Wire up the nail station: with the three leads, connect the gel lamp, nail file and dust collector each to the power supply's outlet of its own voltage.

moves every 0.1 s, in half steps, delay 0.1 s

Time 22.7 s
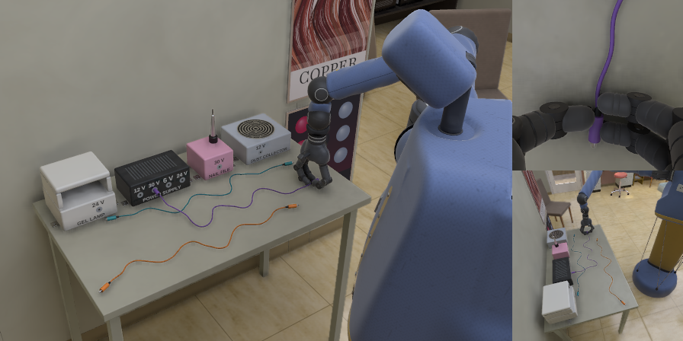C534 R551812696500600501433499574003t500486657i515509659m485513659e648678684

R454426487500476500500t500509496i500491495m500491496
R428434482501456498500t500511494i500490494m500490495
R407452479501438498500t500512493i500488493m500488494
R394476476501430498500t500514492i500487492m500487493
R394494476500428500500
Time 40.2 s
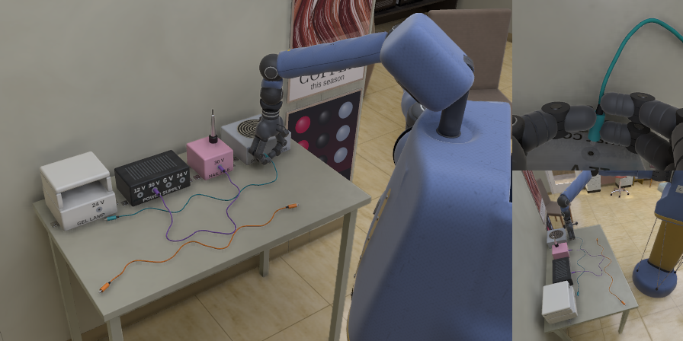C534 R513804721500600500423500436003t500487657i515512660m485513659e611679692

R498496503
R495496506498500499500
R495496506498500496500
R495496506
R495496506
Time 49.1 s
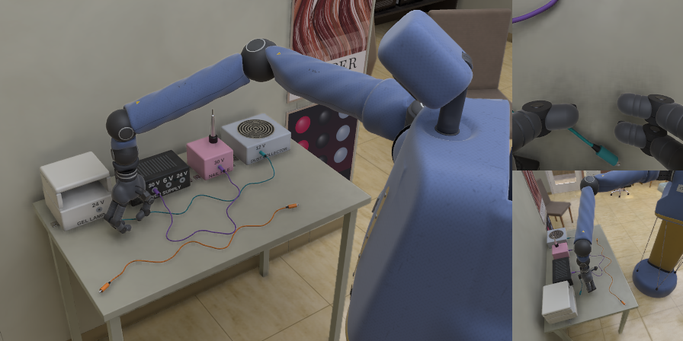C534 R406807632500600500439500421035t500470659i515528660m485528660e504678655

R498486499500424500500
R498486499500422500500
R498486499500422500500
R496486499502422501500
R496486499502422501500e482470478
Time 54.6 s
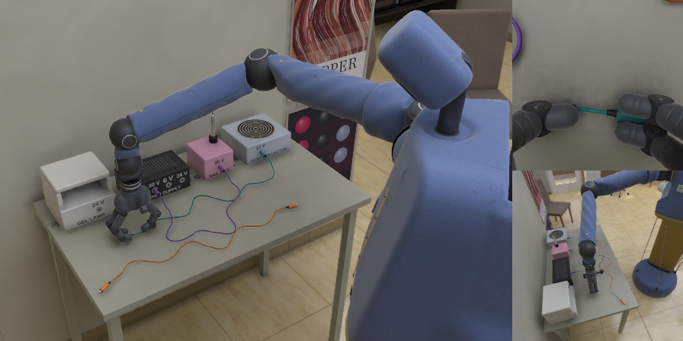C534 R410811624500600500416500445035t500470659i515528660m485528660e506685656

R500466497500462500500
R500478500501442498500
R500484500501428498500
R497486500500424500500e487472490
R497486500500424500500
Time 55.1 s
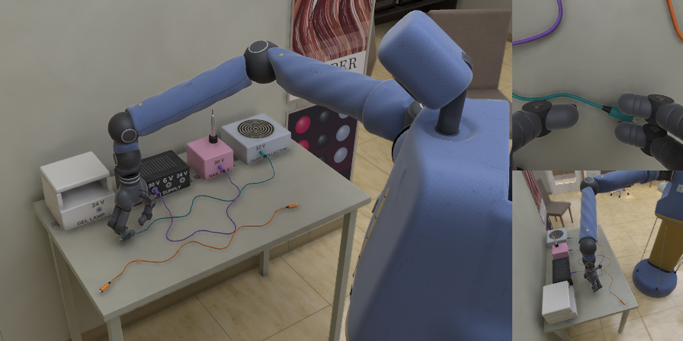C534 R409806624500600500448500414035t500470659i515528660m485528660e505680656

R496484502500422500500
R494488501500422500500
R493488502502424501500
R495490504502426501500e487476487
R495490504500432500500e483474482
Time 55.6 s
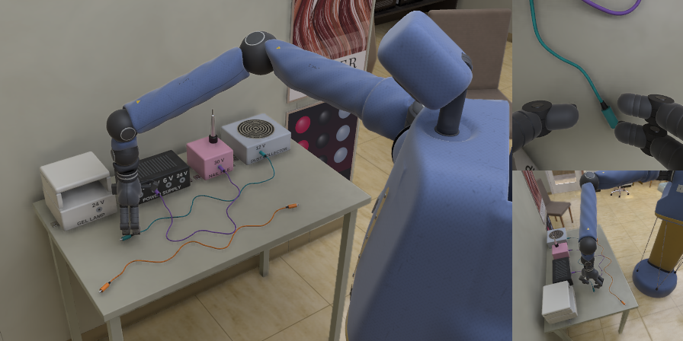C534 R408803625500600500515500401035t500470659i515528660m485528660e503672654

R493490502500446500500
R494492501500464500500
R497494500502482501500
R498494499
hold
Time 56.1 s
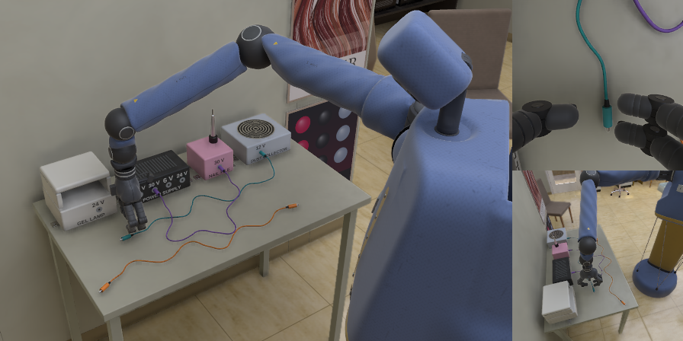C534 R406802626500600500549500413035t500470659i515528660m485528660e501667652

hold
R501506493500496500500
R501516486500492500500t500504500i500496500m500496500
R500526480500486500500t500505500i500495500m500495500
R500532480500484500500i500495500m500495500
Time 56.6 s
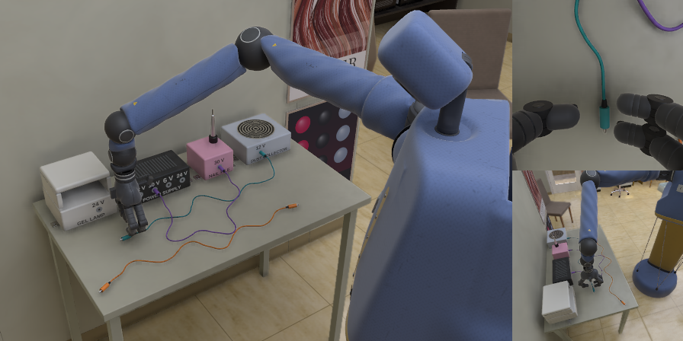C534 R406805625500600500552500415031t500472659i515526660m485526660e500668651

R499534484500486500500t500499500i500499500m500499500
R501534488500490500500t500502499i500497499m500497499
R502526494t500501500i500499500m500499500
R501516498t500503499i500497499m500497499
R500506500t500506497i500494498m500494498
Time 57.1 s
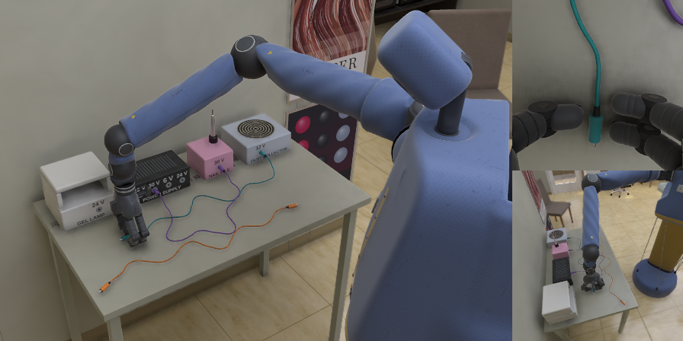C534 R406813622501600500560499420024t500476658i515522659m485522659e498673649

Rt500511495i500490496m500490496
Rt500513494i500488496m500489496
Rt500510496i500491497m500491497
Rt500508497i500493498m500492498
Rt500508497i500492498m500492498
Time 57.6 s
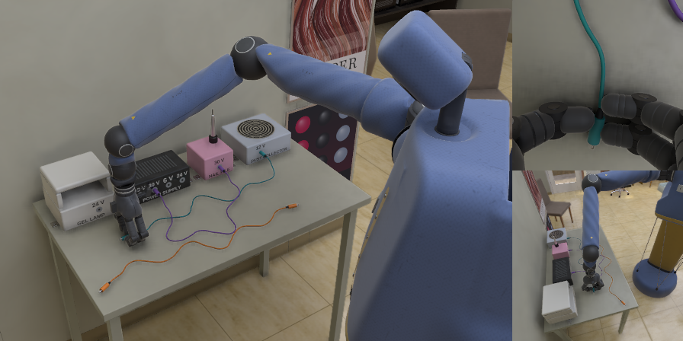C534 R405814622500600500560499420005t500486654i515512656m485513656e497673648

Rt500509497i500491498m500491498
Rt500510496i500491497m500490497
R504490501t500511495i500491496
R509474507i500490496m500489496
R512454514502512501500t500512494
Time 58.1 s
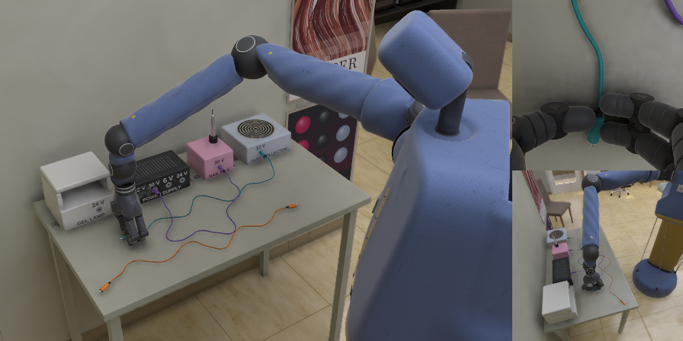C534 R406813623500600500560499420003t500486656i515511658m485513658e498673649

R515442519503534502500e520478520
R518446522504556501500t500511494e521488522
R519456527503568500500t500512494i500489495m500488495e521496522
R524476531504574498500t500513493
R523484538506576499500m500487494
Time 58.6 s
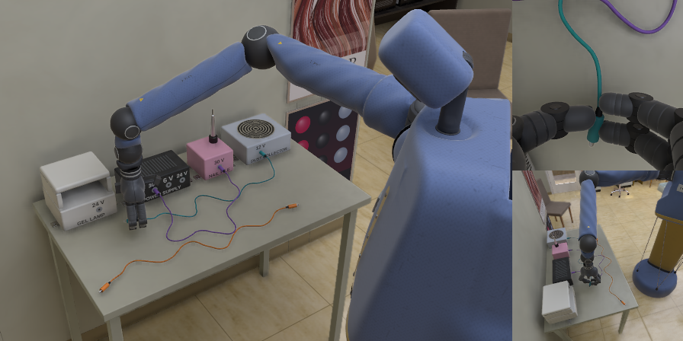C534 R410801629500600502523502403002t500486657i515510659m485512659e504668655

R529500538504576498500t500514492i500488494
R529502540504576498500
R525502542505576496500
R525504542505574496500e504514505
R516504545505570496500e492494494
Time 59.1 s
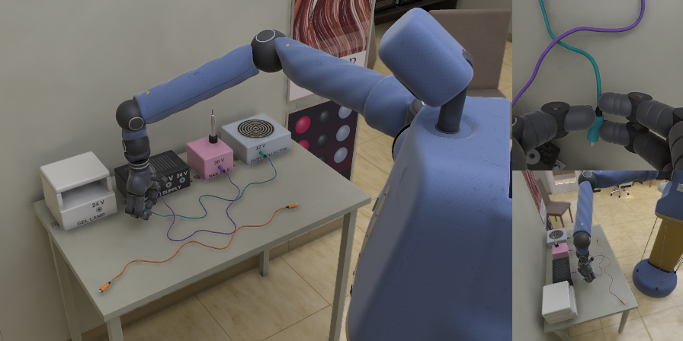C534 R417801640504600506456507411002t500487658i515510660m485512660e510673660

R501504551502560497500e486500489
R489506550502542497500e478512483
R485508546501520498500
R484506531
Rt500511494i500490495m500489495
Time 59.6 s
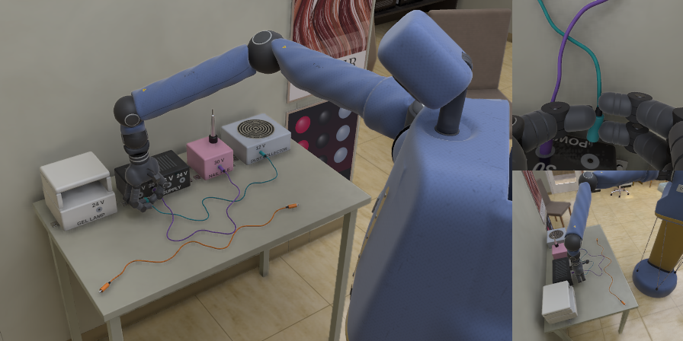C534 R416804653509599505426510434002t500487658i515510660m485512660e508674659

Rt500510494i500491495m500490495
hold
Rm500490495
R498496499
R494496501
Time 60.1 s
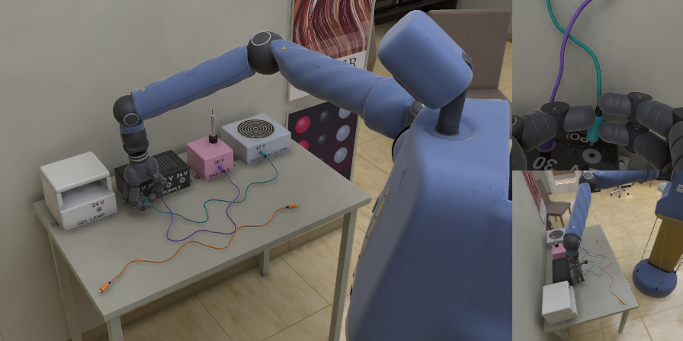C534 R415804654508600505426510434002t500486658i515510660m485512660e508674658

R492496504
R492496504
R494496505
R495496506
R494496508
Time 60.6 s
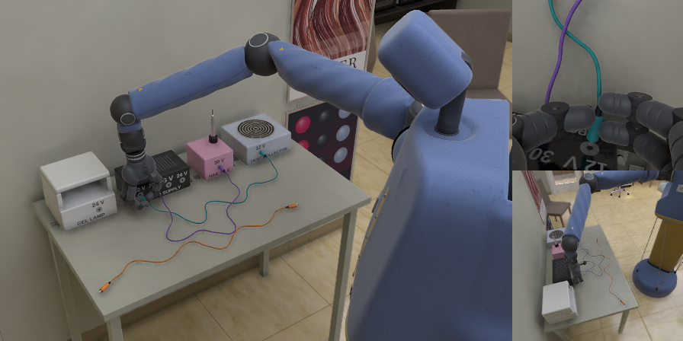C534 R413804655509599505426510434002t500486658i515510660m485512660e506674657

R494494508
R494496508
R494496508t500511494m500489495
R493496509t500513492i500489493m500488493
R491494511t500515491i500488493m500486493
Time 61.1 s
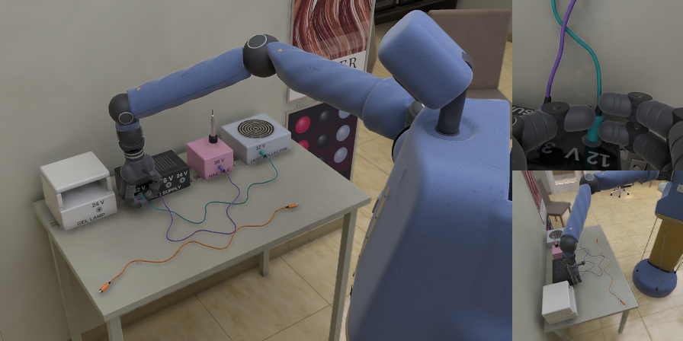C534 R412804658509599505426510434002t500486658i515510660m485512660e505675656

R491496511
R493494509
Ri500487493
R495494506
R499494502
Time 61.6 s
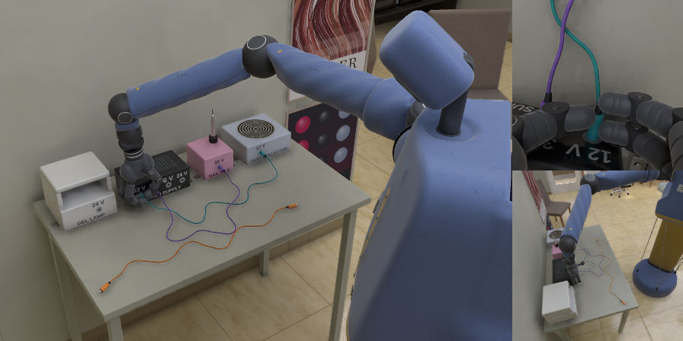C534 R411804658509599505426510433002t500486658i515510660m485511660e504675655

R500494497
R502494494
hold
hold
Rt500512493i500490494m500489494
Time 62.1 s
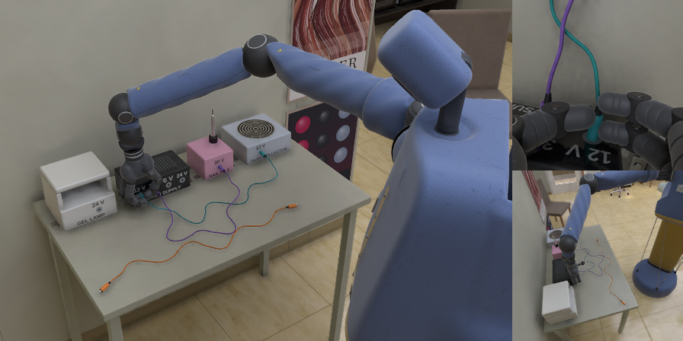C534 R411804658508600505426510434002t500486659i515509660m485511660e505675656

Ri500491495
R502496497t500509494i500493495m500492495
R501496498t500502497i500501497m500499497
Rt500495499i500508499m500506499
Rt500493500i500509500m500508500
Rt500493501i500509501m500508500
Rt500496501i500504501m500504501
